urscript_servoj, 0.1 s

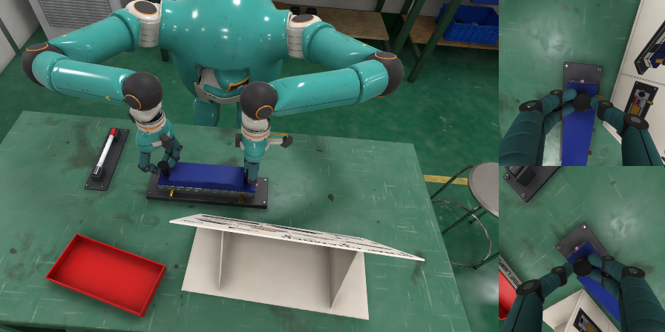R joints 121 58 -65 99 100 -101 -73, 513 -110 105, 0 -1 -100, -81 59 0, 19, tips 0 -19 146, 12 17 146, -12 16 146. L joints 131 61 -80 100 -74 92 71, 513 111 105, 0 1 -100, 100 5 1, 19, tips 0 20 145, 12 -16 145, -12 -17 146. Torso joints 323. Base. Camera 971 96 757, -59 1 -81, -6 100 6
servoj([2.1120, 1.0130, -1.1344, 1.7347, 1.7505, -1.7700, -1.2813]) # right
rq_move(217) # right
set_thumb([0.000, -0.019, 0.146]) # right
set_index([0.012, 0.017, 0.146]) # right
set_middle([-0.012, 0.016, 0.146]) # right
servoj([2.2918, 1.0608, -1.3967, 1.7436, -1.2839, 1.6125, 1.2415]) # left
rq_move(217) # left
set_thumb([0.000, 0.020, 0.145]) # left
set_index([0.012, -0.016, 0.145]) # left
set_middle([-0.012, -0.017, 0.146]) # left
set_torso([0.323])
set_base([0.000, 0.000, 0.0000])

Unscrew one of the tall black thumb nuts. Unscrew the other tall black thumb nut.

servoj([2.0945, 1.0078, -1.1118, 1.7393, 1.7392, -1.7810, -1.7552]) # right
rq_move(247) # right
set_thumb([0.000, -0.003, 0.139]) # right
set_index([0.012, 0.007, 0.143]) # right
set_middle([-0.012, 0.006, 0.142]) # right
servoj([2.3175, 1.0564, -1.4334, 1.7464, -1.2649, 1.5922, 1.7160]) # left
rq_move(248) # left
set_thumb([0.000, 0.005, 0.139]) # left
set_index([0.012, -0.008, 0.143]) # left
set_middle([-0.012, -0.004, 0.142]) # left
set_torso([0.324])
set_base([0.000, 0.000, -0.0002])
